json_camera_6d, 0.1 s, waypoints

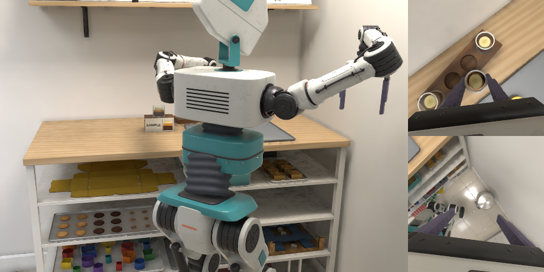R 566 -100 1588, -1 96 27, 84 16 -53, 128. L 49 -142 2323, 10 82 57, 96 8 -28, 59. Base. Camera 560, 1 -96 -27
{"right": {"position": [0.566, -0.100, 1.588], "rotation": [0.549, -0.220, 0.806, 0.836, 0.157, -0.526], "gripper": 0.128}, "left": {"position": [0.049, -0.142, 2.323], "rotation": [0.280, -0.568, 0.774, 0.955, 0.085, -0.283], "gripper": 0.059}, "base": [0.000, 0.000, 0.000]}

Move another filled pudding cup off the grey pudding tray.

{"right": {"position": [0.566, -0.100, 1.588], "rotation": [0.549, -0.220, 0.806, 0.836, 0.157, -0.526], "gripper": 0.128}, "left": {"position": [0.027, -0.145, 2.332], "rotation": [0.279, -0.569, 0.774, 0.955, 0.084, -0.283], "gripper": 0.051}, "base": [0.000, 0.000, -0.001]}
